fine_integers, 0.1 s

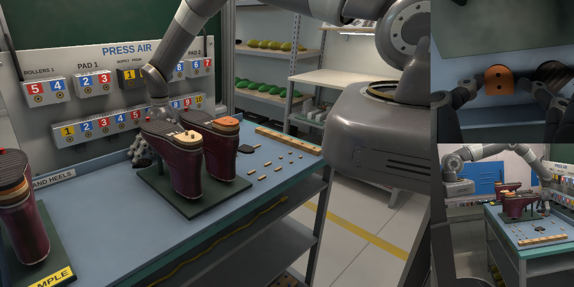R 723 -128 33, 0 0 -100, 49 87 0, 58, tips 0 -44 174, 30 120 160, 0 38 175, -30 121 160. Base. Camera 108 547 479, 47 -78 -42, -86 -51 -2
72304,-12764,3288,-7896,-30399,68,5824,0,-4382,17386,3034,12032,16036,0,3772,17452,-3034,12117,16019,0,0,0

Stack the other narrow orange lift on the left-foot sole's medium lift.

72483,-12331,2975,-7769,-30455,-236,5471,0,-4182,17286,3034,11632,16336,0,3654,17417,-3034,11917,16119,-1,1,1
